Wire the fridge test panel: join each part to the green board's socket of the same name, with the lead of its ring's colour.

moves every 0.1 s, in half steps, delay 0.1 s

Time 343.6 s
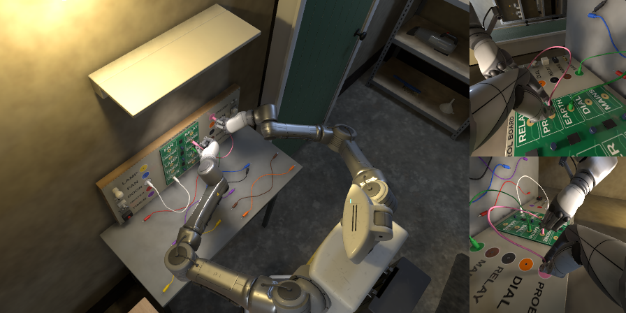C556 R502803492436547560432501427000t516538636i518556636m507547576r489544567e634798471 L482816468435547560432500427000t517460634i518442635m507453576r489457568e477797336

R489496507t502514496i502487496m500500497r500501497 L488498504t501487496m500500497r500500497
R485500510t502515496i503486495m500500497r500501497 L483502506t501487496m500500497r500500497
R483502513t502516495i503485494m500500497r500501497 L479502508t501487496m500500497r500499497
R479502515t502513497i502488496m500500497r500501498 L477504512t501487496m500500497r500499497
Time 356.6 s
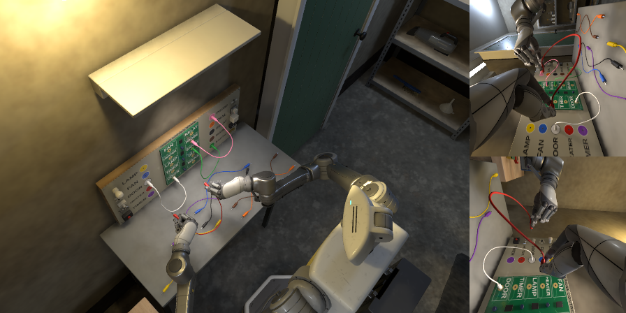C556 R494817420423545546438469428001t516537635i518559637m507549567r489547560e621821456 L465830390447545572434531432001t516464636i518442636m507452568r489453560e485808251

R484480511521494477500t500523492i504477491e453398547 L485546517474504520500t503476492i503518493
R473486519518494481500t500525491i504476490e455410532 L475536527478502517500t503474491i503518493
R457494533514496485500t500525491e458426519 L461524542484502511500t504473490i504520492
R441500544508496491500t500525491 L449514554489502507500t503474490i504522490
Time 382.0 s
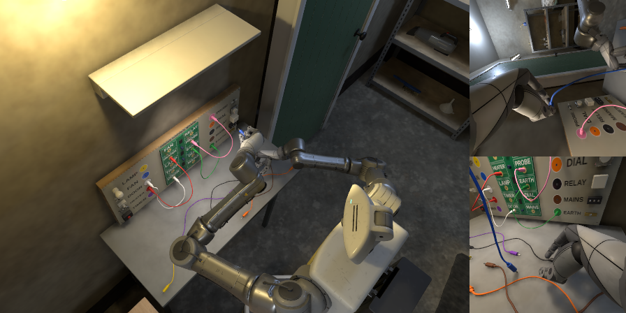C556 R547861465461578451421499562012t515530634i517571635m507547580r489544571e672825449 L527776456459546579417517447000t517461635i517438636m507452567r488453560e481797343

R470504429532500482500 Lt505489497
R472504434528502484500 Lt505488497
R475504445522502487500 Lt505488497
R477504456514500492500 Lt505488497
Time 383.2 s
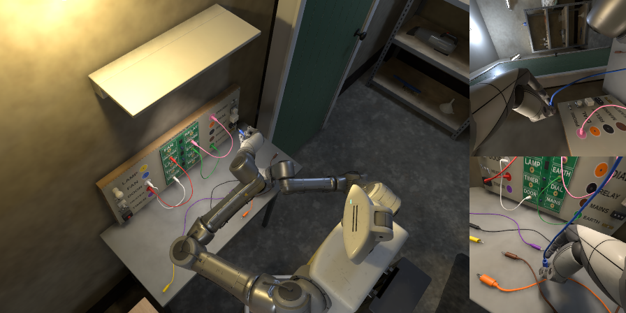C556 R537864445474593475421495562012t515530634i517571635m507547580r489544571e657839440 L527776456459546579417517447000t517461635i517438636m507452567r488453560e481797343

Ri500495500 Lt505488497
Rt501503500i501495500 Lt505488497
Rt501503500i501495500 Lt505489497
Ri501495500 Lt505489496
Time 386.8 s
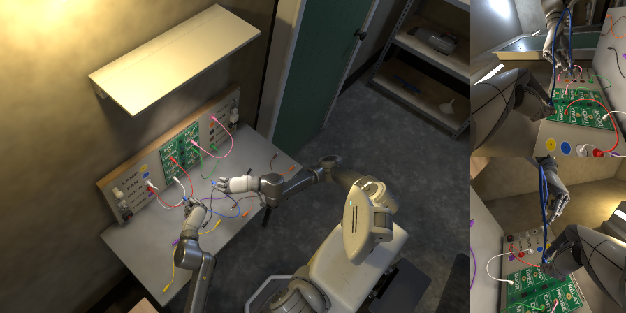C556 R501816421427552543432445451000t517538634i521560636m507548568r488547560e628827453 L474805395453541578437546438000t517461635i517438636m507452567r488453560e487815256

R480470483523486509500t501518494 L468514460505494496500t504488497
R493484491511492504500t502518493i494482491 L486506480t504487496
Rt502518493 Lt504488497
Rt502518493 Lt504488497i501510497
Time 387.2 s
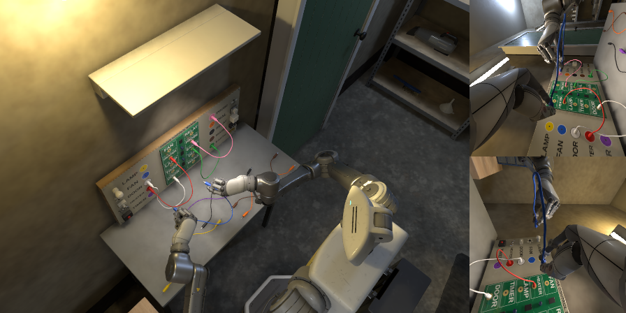C556 R496809418419540543441450437000t517539634i529557636m507548568r488547560e623823456 L467809386452540578441551437000t517461635i518438635m507452567r488453560e491813247

Lt504488497
Rt503517494i491482492 Lt504488497
Lt504489497
R504498500t504515495i495481492 L506500501t504489497
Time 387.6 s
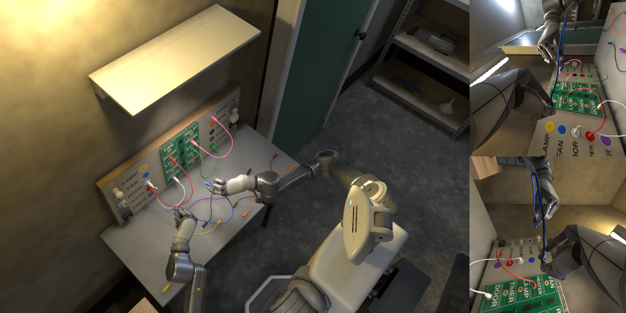C556 R496809418419541543441450437000t517539633i527559636m507548568r488547560e624823456 L467809386451540578441550437000t517461635i517438636m507452567r488453560e491813247

Rt503512496i503485494 Lt504489496
Rt503513496i501484494 L506498501t504489496
Rt503513496i494485493 Lt504489497
Lt504489497
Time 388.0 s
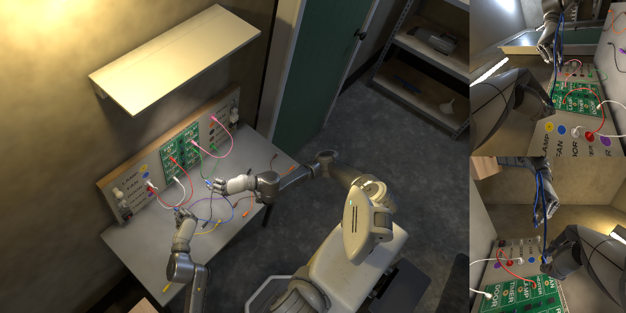C556 R497809418419541543441450437000t516537634i520560636m507548567r488547560e624823456 L468809387451540577441550437000t517461635i517438636m507452567r488453560e491814247

Lt504489497
Rt503516495 Lt504489497
Rt503517494 L503498502499500502500t504489497
R499488502506500490500t502517494i503484493 L499498506490502508500t504489497
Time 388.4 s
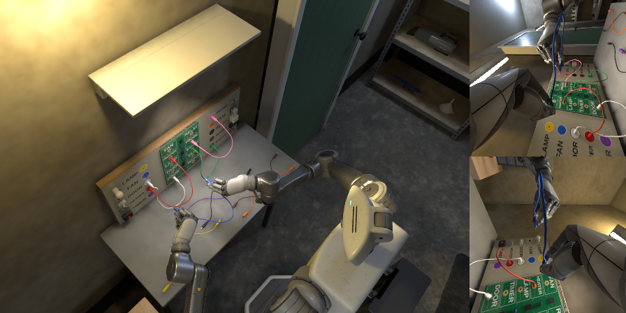C556 R496809418419541543441450437001t516537634i517559635m507548567r488547560e624823456 L468809387451540577441550437000t517461635i517438636m507452567r488453560e491814247

R492476505515498479500t502518494i503483493 L493500512480506518500t504489497
R489472507519496472500t502519493i504481492 L491502515475508522500t504487496i502513496
R488472509521496468500t501520493i504480492 L489504514472508523500t504485495i502515495
R490470508521498468500t501520493 L490502513472508523500t504483494i503517493e452420525
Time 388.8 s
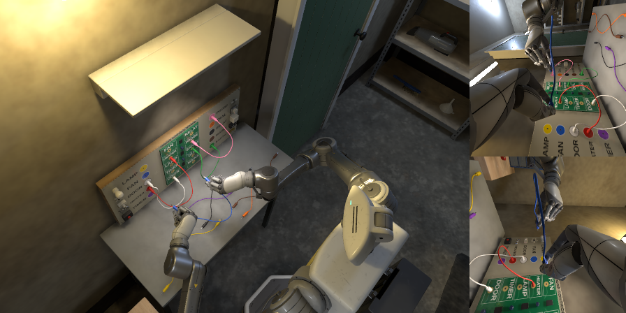C556 R495806419424547546436464432000t516537634i520559636m507548567r488547560e617807465 L466810389449544574434535434000t517461635i517438636m507452567r488453560e483803249

R489470510518498469500t500519493i494483492 L489500514473506521500t504481493i503518492e456424530
R478476517515498474500t501518494 L483502525477506519500t505479493i504520492
R463484527512498479500t501518494i493482492 L471504536481506516500t505478492i504520492
R447494538509498485500t501518494i503479491 L458510554487504511500
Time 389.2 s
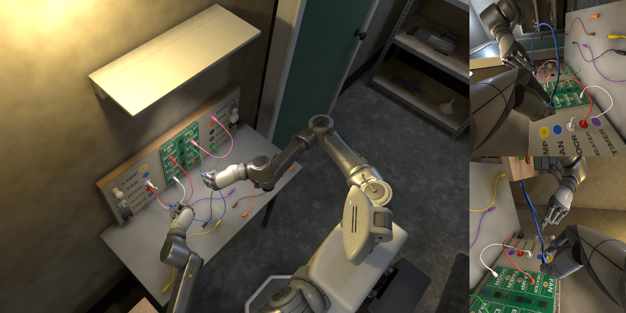C556 R491801422435554552432489427000t517538634i518560636m507548567r488547560e607781471 L462811393445549568427511433000t517461635i518439635m507452567r488453560e474787255

R434500549506498490500t501519493e463452492 L448512567491502507500i501521491
R429502553503498495500t501519493i504479491e465468488 L446510570493502503500
R431504552502500497500t500519493e464478486 L449508570496502502500
R438502545501500498500t500519493 L455504564498500503500
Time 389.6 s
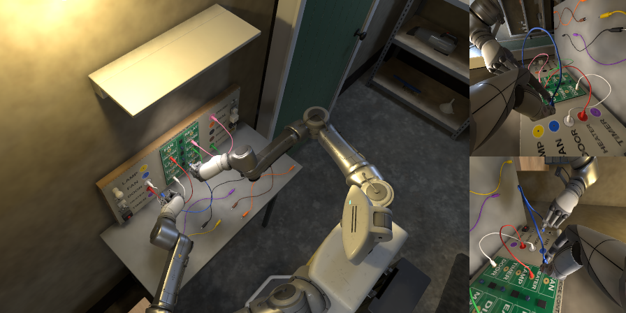C556 R477801432439557555433499426000t516538634i517560636m507548567r488547560e599770469 L450814406443551565425501434000t517460635i520439636m507452567r488453560e467780271

R444500539t499519493 L459500557t506478492
R452496534t499519493 L467496548t506478492
R463498531t499519493 L474496540t506478492
R480498518t498519493 L486496524t506478492
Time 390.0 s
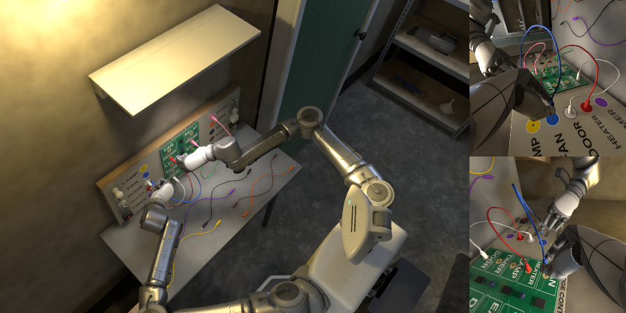C556 R464802442440558555432500426000t516537634i518559636m507548567r488547560e591766466 L440815419443550565425500434000t517460635i520439636m507452567r488453560e463775284

Rt498519493 L498496508t506478492
R503498499t497519493 Lt506483494i500516493
Rt497519493i504478490 L505498499t505489497i499510497r500500499
Rt497519493 Lt505489497
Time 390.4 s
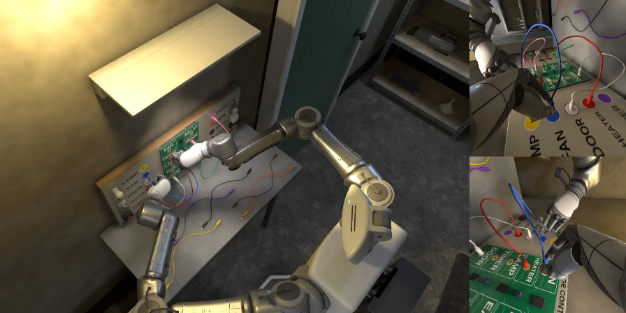C556 R460802444440558555433500426000t516537634i518559636m507548567r488547560e590766465 L437815422443550565425500434000t517460635i519439636m507452567r488453560e463773288

Rt496519493 Lt505489497
Rt496520493i504479491 Lt505489497
Rt496520493 Lt505489496
R502500501498500499500t495520493 L503498502t505489496
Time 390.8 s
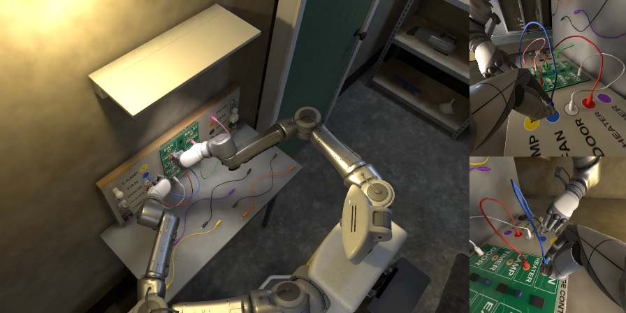C556 R460802444439558555433500426001t516537634i518559635m507548567r488547560e590766465 L437815422443550565425500434000t517461635i517438636m507452567r488453560e463773288

R499500506498498496500t495520493 L500498504t505489497
R495498509t494520492 L498500508498500499500t505489497
R495498509t494520492 L498500508t505489497
R496498507t493520492 L498496508t505489497
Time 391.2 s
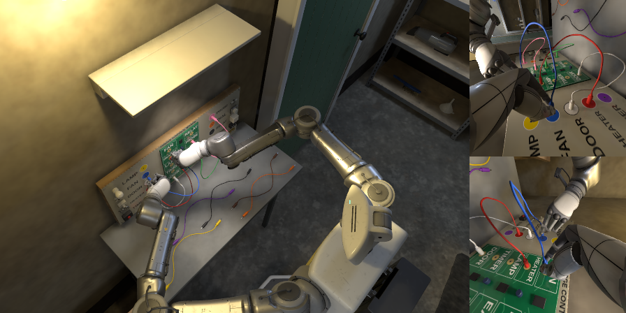C556 R459802445440559554433500425001t516536634i518558635m507548567r488547560e589764465 L437815423443551564425500434000t517461635i517438636m507452567r488453560e462772290

R497498505t494521492 L499498506t505489497
R500498504t494521493 L500496504t505489497
Rt494520493 Lt505487496i502512495r500500501
Rt494520493 Lt505485495i503515494
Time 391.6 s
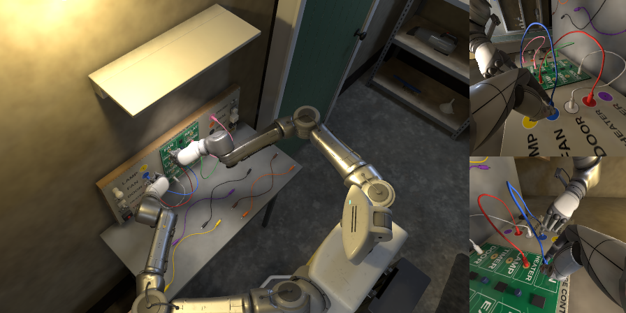C556 R458802446440559554433500425001t516536634i518558635m507548567r488547560e588764464 L436815424443551564425500434000t517461635i517438636m507452567r488453560e462770291

Rt494521492 Lt505483495i503516494
Rt494521492i504480491 Lt505480493i503519492
R500498504t494521492 L500500504t505478492i503521491
R495498509t494520493 L498500508t505479492
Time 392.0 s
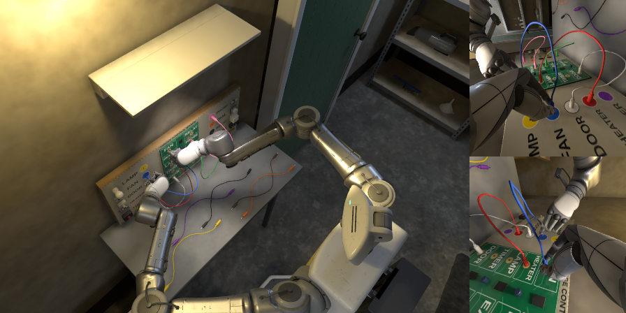C556 R458802446440559554433500425001t516536634i518558635m507548567r488547560e588764464 L435815424443551564425500434000t517460635i517438636m507452567r488453560e462770291

R493498512t494520493 L494498510t505479492
R493500512t494520493 L493498512t505479492
R495500509t494520493 L495498509
Rt494517494i503483493 Lt504482494i503518493
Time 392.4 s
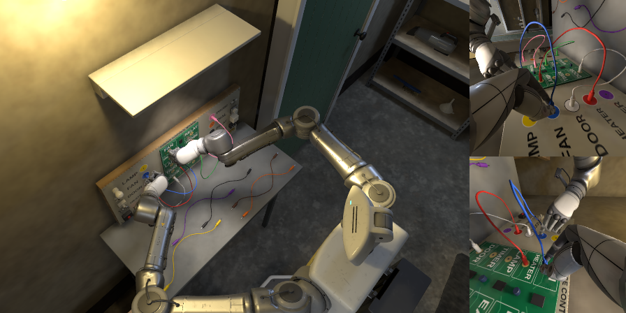C556 R457802447440559554433500425001t516536634i518558635m507548567r488547560e587763463 L434815425443551564425500434000t517460635i517439635m507452567r488453560e462768293

Rt497507498i501493497 L498502508t502493498i501508498
R499500506t500499500i500501500 L501502505t500501500i500499500
R501500505
Ri500501500 Lt500501500
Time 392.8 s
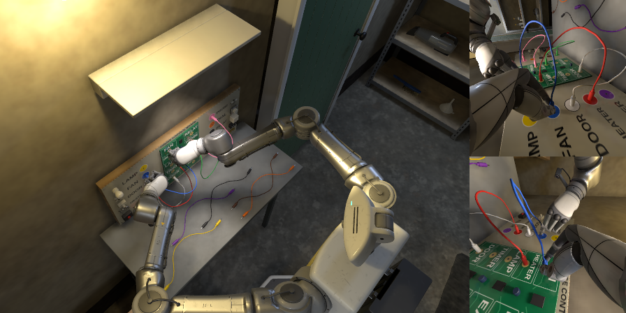C556 R457802447440559554433500425003t516535634i518558635m507548567r488547560e587763463 L434815425443551564425500434000t517460635i517437636m507452567r488453560e462768294

Rt500499500 Lt500501500i500499500
Rt500498500i500502500 Lt500502500i500498500
Rt499496500i499504500 Lt499506499i499494499m500500502r500501502
Lm500501505r501502506
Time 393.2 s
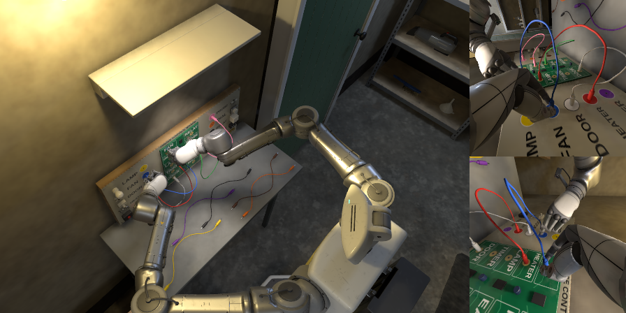C556 R456803448440559554433500426005t516533634i518561635m507548567r488547560e587763464 L433815426443551564425500434003t516463635i517436636m507452567r488453560e462768294

Rt500499500i499503500m500500502r500499502 Lt499503500i499497500r501503507
Rt500502500i499504500r501498506 Lm500501508r501502507
Rm500499507r501497507 Lt500499500m500500505r500501505
Rm500499504r501498507 L507498500m499499504
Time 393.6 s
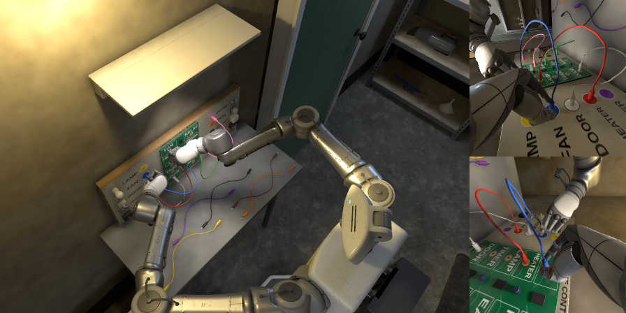C556 R456802448440559554433500426009t515531634i517565635m507548569r489546562e587763463 L434815426443551564425500434009t516467635i516431635m507453573r489456568e462768294

Rt500501500m499499508r500499505 Li500501500m499500502
Rr500500504 Lm500500502r500500501
Rm499500506r500500502 Lm500500502
Lm500500502
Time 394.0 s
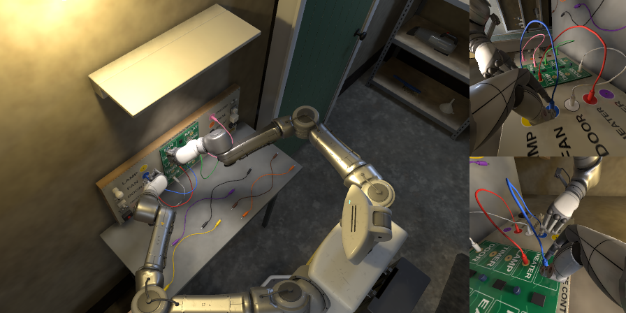C556 R456802448440559554433500426008t516533634i516567635m507547577r489544570e587763463 L434815426443551564425500434008t516466634i516431636m507453578r489456571e462769293

R505498499502500501500m500500502 L510500499m500500502
R510500494504500505500 L515502498502496501500
R515502490507502509500 L517502494502492504500
R515502490508502510500 L517504491502490504500
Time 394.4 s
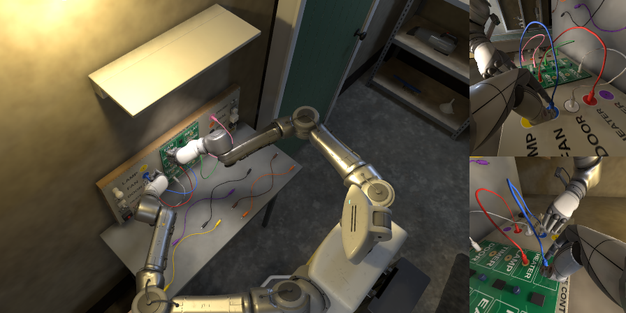C556 R457802448439558555433500425008t516533634i516567635m507547580r489544571e588765464 L435816425442551564426500433008t516466634i516432636m507453580r489456571e462772292

R515500490510502511500 L517502491504490505500
R515502490510502511500 L517504494504492505500
R514502492507500509500 L515502495503494502500
R509500496504500505500 L509500496502496501500
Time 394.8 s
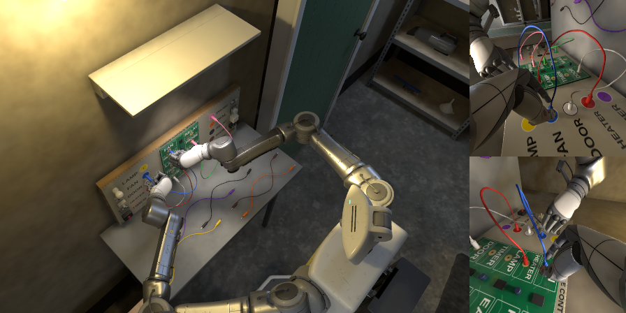C556 R459803446436549559432500427008t516533634i516567635m507547580r489544571e590774464 L437817423437548561430499428008t516466634i516432636m507453580r489456571e465786289

hold
hold
Rt500502500i500497500 Lt500498500i500503500
Rt501504500i501495500 Lt501496500i501505500
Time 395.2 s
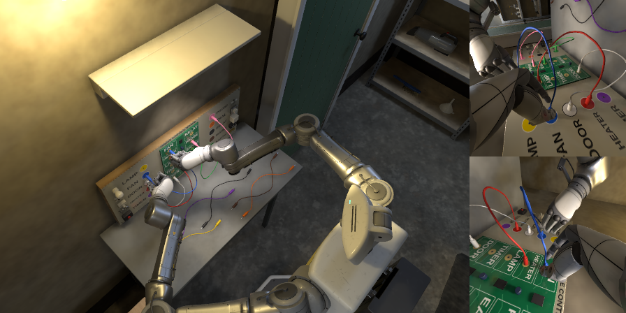C556 R460803445435547560432500427008t516533634i516567635m507547580r489544571e591776464 L438817423435547560432499427008t516466634i516432636m507453580r489456571e466789289

Ri501495500 Lt501496500i501506500
Rt501504500i501495500 Lt501496500i501506500
Rt500503500i500495500 Lt501496500i501505500
Rt500503500i500495500 Lt500498500i500506500
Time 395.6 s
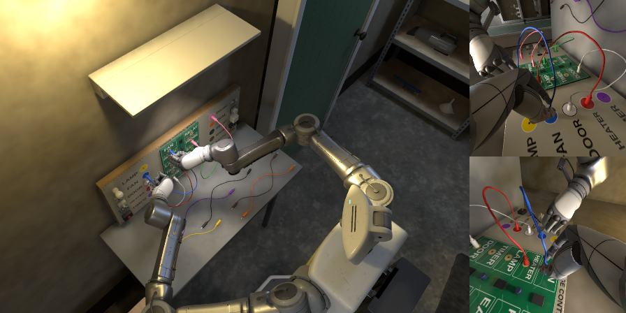C556 R460803445435547560432500427001t516537634i518562636m507547580r489544571e591776464 L438817423435547560432499427001t516463634i517438636m507453580r489456571e466789289

Rt500504500i500495500 Lt500501500i500506500
Rt499500500 Li501506499
Rt500504499i501495498m500500499 Lt500497500i500504499
Rt501508498i502491497m500500497r500500497 Lt501491498i501506498m500500499r500500499
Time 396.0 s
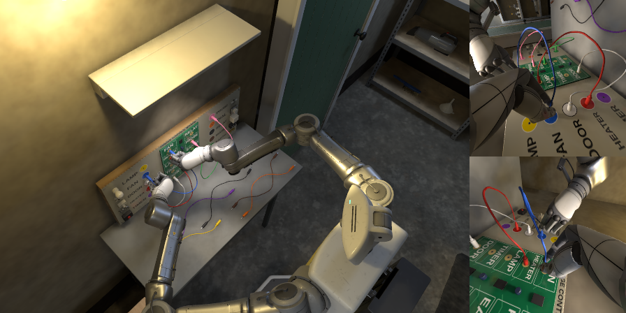C556 R460803445435547560432500427000t517539635i517558636m507547580r489544571e591776465 L438817423435547560432499427000t516463635i518444636m507453580r489456571e466789289

R502498501t501508498m500500496 L502496501t501491498i501506498m500500496r500500497
R500496504t501508498r500500497 L498494503t501491498i501507498
R496496507t501508498m500500497r500500497 L496494507t501492498m500500497r500500497
R494498510t501509498i501491497m500500497r500500497 L492496509t501491497i502509497m500500497r500500497
